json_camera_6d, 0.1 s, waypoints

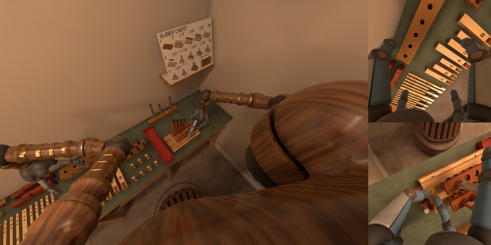R 104 30 1003, -15 75 65, -87 -42 28, 18, tips 0 -9 178, 145 0 158, 1 28 185, -146 0 158. L -704 281 696, 0 56 83, 91 -35 24, 195, tips 0 110 179, 110 0 179, 0 -110 179, -110 0 179. Base. Head -25 56. Camera 1716, 0 -55 -83
{"right": {"position": [0.104, 0.030, 1.003], "rotation": [-0.477, 0.516, -0.711, -0.865, -0.417, 0.278], "gripper": 0.018, "thumb": [0.000, -0.009, 0.178], "index": [0.145, 0.000, 0.158], "middle": [0.001, 0.028, 0.185], "ring": [-0.146, 0.000, 0.158]}, "left": {"position": [-0.704, 0.281, 0.696], "rotation": [-0.424, -0.753, 0.503, 0.906, -0.352, 0.236], "gripper": 0.195, "thumb": [0.000, 0.110, 0.179], "index": [0.110, 0.000, 0.179], "middle": [0.000, -0.110, 0.179], "ring": [-0.110, 0.000, 0.179]}, "base": [0.000, 0.000, 0.000], "head": [-0.438, 0.980]}

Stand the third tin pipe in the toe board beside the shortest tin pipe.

{"right": {"position": [0.103, 0.028, 1.002], "rotation": [-0.468, 0.519, -0.715, -0.871, -0.409, 0.273], "gripper": 0.041, "thumb": [0.000, -0.030, 0.178], "index": [0.146, 0.000, 0.157], "middle": [0.000, 0.031, 0.179], "ring": [-0.146, 0.000, 0.158]}, "left": {"position": [-0.704, 0.281, 0.696], "rotation": [-0.424, -0.754, 0.502, 0.906, -0.353, 0.235], "gripper": 0.195, "thumb": [0.000, 0.110, 0.179], "index": [0.110, 0.000, 0.179], "middle": [0.000, -0.110, 0.179], "ring": [-0.110, 0.000, 0.179]}, "base": [0.000, 0.000, 0.000], "head": [-0.435, 0.980]}
